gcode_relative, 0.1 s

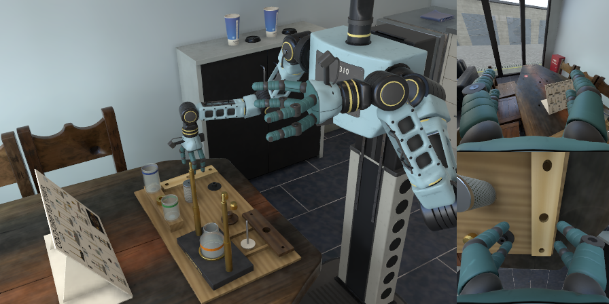R 395 -467 87, 3 1 -100, 3 -100 -1, 72, tips 19 -44 131, 19 44 131, -19 44 131, -19 -44 131. L 518 270 645, 93 -37 -7, -37 -93 2, 112, tips 19 66 131, 19 -66 131, -19 -66 131, -19 66 131. Base. Camera 900 886 992, -38 -77 -51, -88 47 -6

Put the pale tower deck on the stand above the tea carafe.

T1 G91 G1 X-0.2 Y-2.8 Z-9.1 A0.0 B0.0 C0.0 S71.9
